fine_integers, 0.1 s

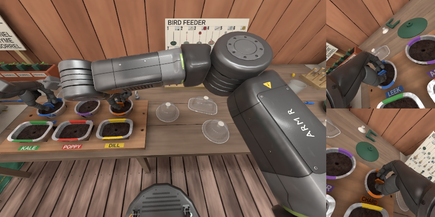R 479 158 64, 4 1 -100, 99 -11 4, 19, tips 15 30 124, 24 64 125, 7 64 125, -10 40 65, -22 39 59. L 482 438 65, 4 -1 -100, -100 1 -4, 18, tips 15 -30 124, 23 -64 125, 6 -64 125, -10 -40 66, -22 -39 59. Base. Camera 175 0 395, 63 -4 -77, -4 -100 1
47858,15802,6431,23284,20754,591,1896,1481,2967,12403,2386,6360,12548,659,6366,12524,-985,3989,6512,-2168,3918,5902,48236,43829,6491,-21928,22185,-495,1843,1517,-3011,12422,2335,-6352,12540,613,-6356,12511,-976,-4026,6570,-2158,-3921,5927,0,0,0

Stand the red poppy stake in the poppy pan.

47865,15818,8300,23283,20753,592,1894,1479,2965,12404,2411,6365,12547,655,6341,12523,-987,3994,6531,-2061,3892,5998,48239,43844,8326,-21927,22185,-498,1836,1530,-3075,12430,2333,-6360,12538,610,-6364,12508,-987,-4011,6545,-2141,-3921,5931,10,24,4
